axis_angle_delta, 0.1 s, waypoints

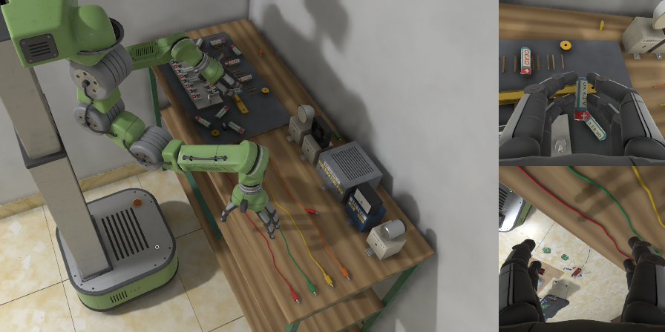R 331 -540 91, 0 -11 -99, 63 -77 9, 126, tips 18 -74 147, 18 74 147, -18 74 147, -18 -74 147. L 539 -28 97, 66 -25 -71, -18 -97 18, 11, tips 18 13 147, 18 -14 146, -18 -16 147, -18 14 147. Base. Camera -49 -1109 1206, 33 52 -78, 88 -47 6

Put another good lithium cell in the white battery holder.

right position: 0.0 0.1 0.0; rotation: 0.13 -0.92 0.36 0.3
left position: -3.9 4.7 0.1; rotation: -0.48 0.10 0.87 6.3; gripper: 1.1; index: 0.0 0.1 0.0; middle: 0.0 1.0 -0.3; ring: 0.0 -0.7 -0.3
base: 0.0 0.0 0.0
